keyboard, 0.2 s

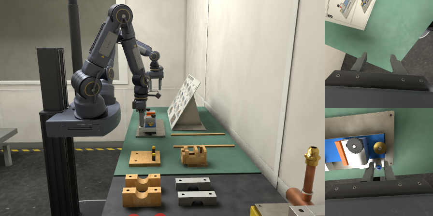R -106 384 1255, 0 100 0, 4 0 -100, 25. L -50 288 1751, 1 100 0, -91 0 -41, 60. Base. Camera 449, 0 24 97, 100 0 0

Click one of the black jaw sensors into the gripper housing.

R> d1 r25 s5
